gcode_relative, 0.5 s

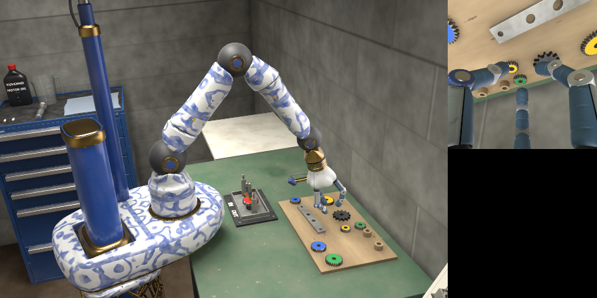R 510 -192 98, 25 -10 -96, 91 36 20, 39, tips 0 -28 146, 24 14 146, -24 14 146. Base. Camera -353 -1115 891, 43 80 -42, 86 -50 -7

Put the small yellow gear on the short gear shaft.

G91 G1 X25.7 Y-41.6 Z-41.8 A5.8 B13.5 C-7.0 S39.9
